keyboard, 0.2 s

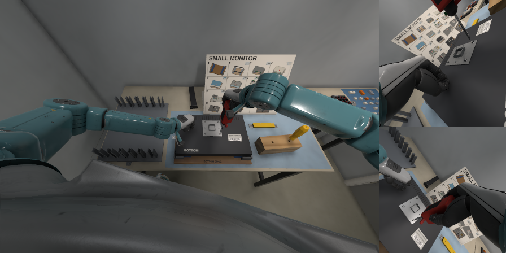R 158 420 335, 7 100 1, -24 1 97, 35, tips 24 21 125, 21 72 125, 4 71 125. L 0 597 362, 13 98 16, -61 21 -76, 0, tips 14 -42 122, 22 -51 125, 4 -49 125. Base. Head 16 58. Camera 663, 0 85 53, 100 0 0

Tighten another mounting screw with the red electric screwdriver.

R> f2 s1 x15 thumb 1 0 0
